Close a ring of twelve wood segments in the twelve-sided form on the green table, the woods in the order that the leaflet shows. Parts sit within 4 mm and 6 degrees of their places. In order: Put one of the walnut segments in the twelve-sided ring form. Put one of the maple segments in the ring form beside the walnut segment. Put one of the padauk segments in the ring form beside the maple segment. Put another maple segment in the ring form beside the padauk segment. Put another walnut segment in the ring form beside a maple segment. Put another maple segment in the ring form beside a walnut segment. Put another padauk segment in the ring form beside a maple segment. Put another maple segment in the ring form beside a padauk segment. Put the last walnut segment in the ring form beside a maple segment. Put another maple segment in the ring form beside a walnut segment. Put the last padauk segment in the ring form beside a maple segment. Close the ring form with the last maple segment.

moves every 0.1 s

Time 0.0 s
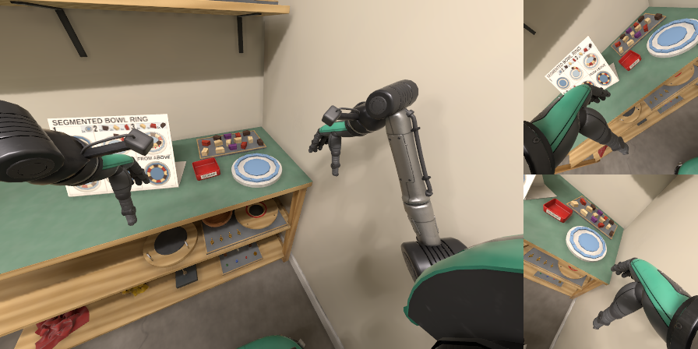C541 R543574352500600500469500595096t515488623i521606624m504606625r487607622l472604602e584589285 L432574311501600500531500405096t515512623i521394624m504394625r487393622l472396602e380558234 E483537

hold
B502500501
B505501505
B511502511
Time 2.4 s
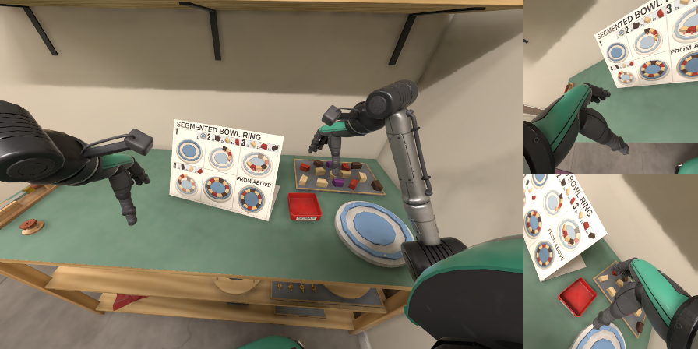C541 R543574351501600500469500595096t515488623i521606624m504606625r487607622l472604602e585589284 L432574311501600500531500405096t515512623i521394624m504394625r487393622l472396602e380558233 E483537

hold
hold
hold
hold
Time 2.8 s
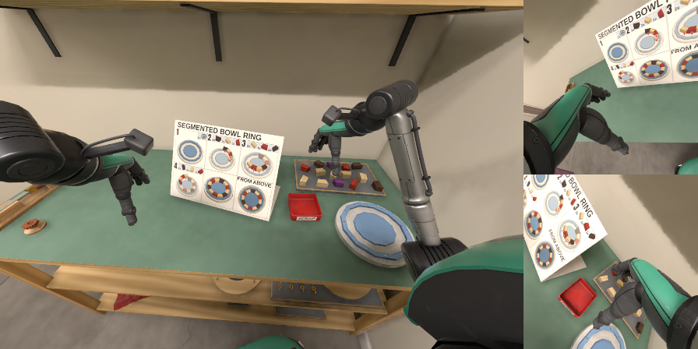C541 R543574352500600500469500595096t515488623i521606624m504606625r487607622l472604602e584589285 L432574311500600500531500405096t515512623i521394624m504394625r488393622l472396602e380558234 E483537

hold
hold
hold
R503499499500501500500 L500497499
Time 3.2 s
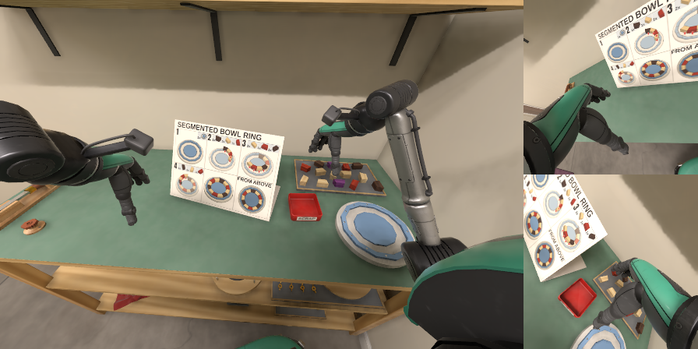C541 R543574352501600500469500595096t515488623i521606624m504606625r487607622l472604602e584589285 L432574311501600500531500405096t515512623i521394624m504394625r488393622l472396602e380558234 E483537

R516494500500504500500e516492496 L500487500
R533489501500508500500e532482491 L500476501501500500500
R551485499500513500500e545473482 L501464501
R564483495500517500500e550469473 L502457500e502479516
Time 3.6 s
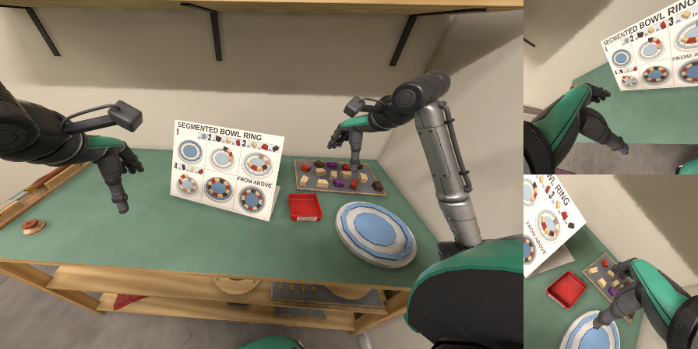C541 R559570352501600500483500599096t515488623i521606624m504606625r487607622l472604602e596583281 L432563311501600501531501405096t515512623i521394624m504394625r487393622l472396602e380555237 E483537

R569481490500519500500e546469467 L501462499e500475512
R569481486500519500500e533477468 L500474499e499478505
R567480481500519500500e524484469 L499487499e499486501
R566480477500519500500e517489471 L499496500
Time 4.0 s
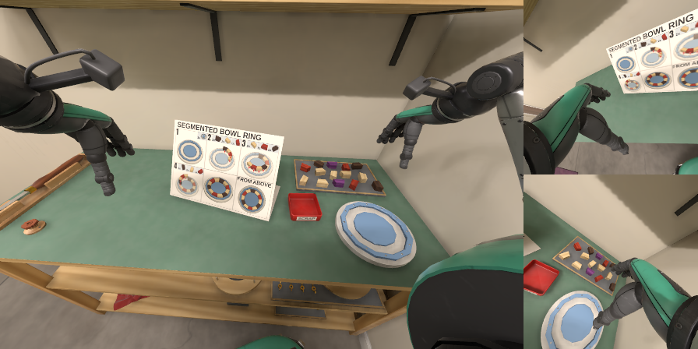C541 R587561346500600501511499599096t515488623i521606624m504606625r487607622l472604602e611573268 L432553311500600501531501405096t515512623i521394624m504394625r488393622l472396602e380546240 E483537

R564481472499519499500e514490472
R561482470499518499500e513488472
R548486473499514499500e511489474
R534490479499510499500e508490481
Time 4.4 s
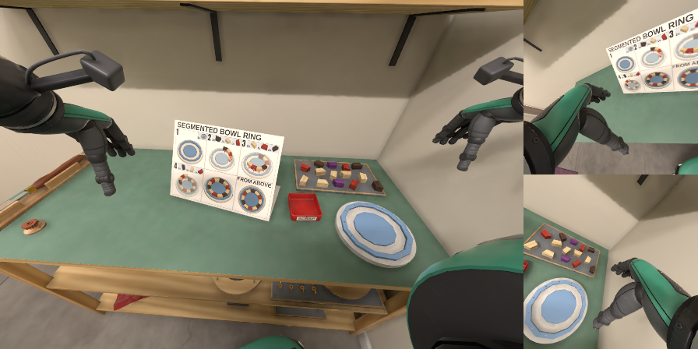C541 R610554335500600501533499595096t515488623i521606624m504606625r487607622l472604602e616569257 L432554311500600501531501405096t515512623i521394624m504394625r487393622l472396602e380546240 E483537

R517495489499506499500e505494489
R506499496
hold
hold
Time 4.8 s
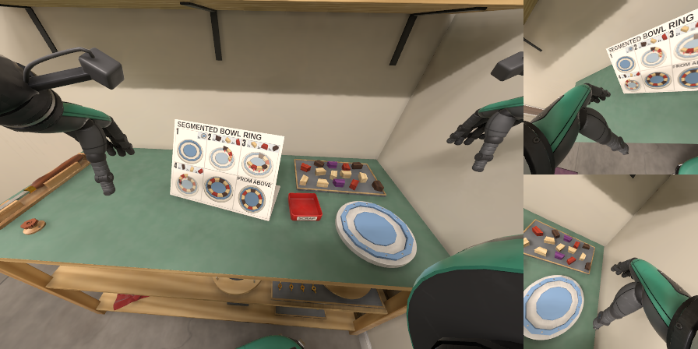C541 R613553333501600500536499593096t515488623i521606624m504606625r487607622l472604602e618567253 L432553311500600501531501405096t515512623i521394624m504394625r487393622l472396602e380546240 E483537

R500501500
R500503500e498505503 L500503500e501505502
R500508500e496514507 L500508500e502514504
R499514501e495522509 L500515500e502522506
